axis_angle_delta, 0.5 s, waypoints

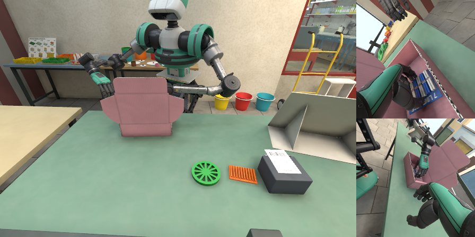R 477 -159 905, 7 5 -100, -4 100 5, 52, tips 15 13 124, 21 81 125, 4 81 125, -13 81 122, -28 83 109. L 451 126 803, 15 9 -98, -58 81 -1, 55, tips 14 -13 124, 20 -82 125, 4 -83 125, -13 -75 121, -28 -79 109. Base. Camera 972 666 1297, -70 -47 -53, -56 83 1

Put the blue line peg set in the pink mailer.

right gripper: 5.2; index: 0.0 0.0 0.0; middle: 0.0 0.0 0.0; ring: 0.0 0.0 0.0; little: -0.1 0.0 0.0
left position: 0.0 0.0 -0.2; gripper: 4.4; thumb: 0.0 -0.5 0.0; index: 0.0 0.3 0.0; middle: 0.0 0.2 0.0; ring: 0.0 -0.1 0.0; little: 0.0 0.0 0.0
base: 0.0 0.0 0.0
